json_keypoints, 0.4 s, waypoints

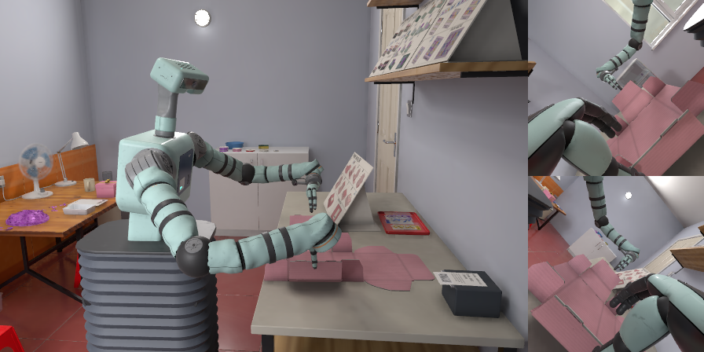R 509 -225 134, 4 44 -89, 0 90 45, 59, tips 13 -5 104, 18 66 106, 3 66 105. L 531 211 134, 1 -45 -89, 1 89 -45, 54, tips 13 -1 105, 17 -67 105, 3 -68 105. Base. Camera 433 -1315 573, -5 98 -20, 100 5 -2
{"right": {"points": [504.3, -278.1, 241.4, 509.3, -260.0, 116.6, 509.5, -189.5, 151.6], "thumb": [12.9, -5.5, 104.4], "index": [17.8, 66.1, 105.5], "middle": [3.5, 65.7, 105.3]}, "left": {"points": [530.2, 264.3, 241.8, 531.8, 243.7, 117.9, 530.8, 177.6, 150.9], "thumb": [12.9, -0.8, 104.6], "index": [17.4, -66.7, 105.2], "middle": [3.3, -67.8, 105.3]}, "base": [0.0, 0.0, 0.000]}

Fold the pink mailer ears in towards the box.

{"right": {"points": [399.1, -204.7, 249.0, 437.0, -216.6, 130.6, 437.2, -148.8, 144.0], "thumb": [12.9, 3.7, 104.7], "index": [17.8, 64.0, 105.5], "middle": [3.5, 63.3, 105.0]}, "left": {"points": [578.6, 189.8, 258.3, 589.6, 194.1, 135.5, 589.1, 138.2, 146.7], "thumb": [12.9, -15.1, 104.7], "index": [17.4, -63.7, 105.2], "middle": [3.3, -63.8, 105.3]}, "base": [-0.1, 0.0, 0.000]}
